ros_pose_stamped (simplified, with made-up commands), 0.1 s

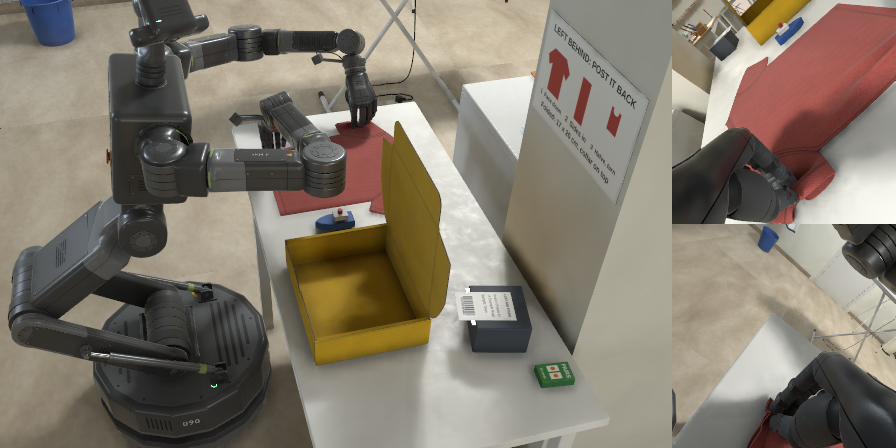R 322 109 16, 0 0 -100, 0 100 0, 0, tips 14 37 125, 21 51 126, 4 51 125, -13 47 122, -28 49 109. L 584 180 16, 1 0 -100, -1 100 0, 0, tips 14 -40 125, 21 -51 126, 5 -52 125, -12 -47 122, -27 -49 110. Base. Camera 94 -1519 1187, 19 73 -66, 97 -25 0
right_pose: {position: {x: 0.3218, y: 0.1086, z: 0.0160}, orientation: {x: 0.002, y: -1.000, z: -0.001, w: 0.001}}
right_gripper: {position: 0.0000}
right_thumb: {thumb_x: 0.0144, thumb_y: 0.0373, thumb_z: 0.1248}
right_index: {index_x: 0.0212, index_y: 0.0507, index_z: 0.1258}
right_middle: {middle_x: 0.0037, middle_y: 0.0511, middle_z: 0.1254}
right_ring: {ring_x: -0.0127, ring_y: 0.0470, ring_z: 0.1216}
right_little: {little_x: -0.0280, little_y: 0.0492, little_z: 0.1094}
left_pose: {position: {x: 0.5844, y: 0.1802, z: 0.0162}, orientation: {x: -0.005, y: 1.000, z: 0.000, w: 0.004}}
left_gripper: {position: 0.0000}
left_thumb: {thumb_x: 0.0139, thumb_y: -0.0399, thumb_z: 0.1249}
left_index: {index_x: 0.0212, index_y: -0.0510, index_z: 0.1258}
left_middle: {middle_x: 0.0049, middle_y: -0.0517, middle_z: 0.1254}
left_ring: {ring_x: -0.0125, ring_y: -0.0474, ring_z: 0.1219}
left_little: {little_x: -0.0271, little_y: -0.0492, little_z: 0.1095}
base: {forward: 0.0000, left: 0.0000, turn_left: 0.000}

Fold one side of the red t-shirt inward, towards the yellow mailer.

right_pose: {position: {x: 0.3217, y: 0.1084, z: 0.0135}, orientation: {x: 0.001, y: -1.000, z: 0.000, w: 0.001}}
right_thumb: {thumb_x: 0.0201, thumb_y: 0.0770, thumb_z: 0.1028}
right_index: {index_x: 0.0182, index_y: 0.0271, index_z: 0.1138}
right_middle: {middle_x: 0.0049, middle_y: 0.0392, middle_z: 0.1194}
right_ring: {ring_x: -0.0126, ring_y: 0.0468, ring_z: 0.1211}
right_little: {little_x: -0.0275, little_y: 0.0497, little_z: 0.1094}
left_pose: {position: {x: 0.5841, y: 0.1801, z: 0.0142}, orientation: {x: -0.004, y: 1.000, z: 0.000, w: 0.003}}
left_thumb: {thumb_x: 0.0203, thumb_y: -0.0802, thumb_z: 0.1023}
left_index: {index_x: 0.0185, index_y: -0.0265, index_z: 0.1136}
left_middle: {middle_x: 0.0050, middle_y: -0.0400, middle_z: 0.1192}
left_ring: {ring_x: -0.0124, ring_y: -0.0480, ring_z: 0.1219}
left_little: {little_x: -0.0270, little_y: -0.0492, little_z: 0.1095}
base: {forward: -0.0002, left: -0.0001, turn_left: 0.000}
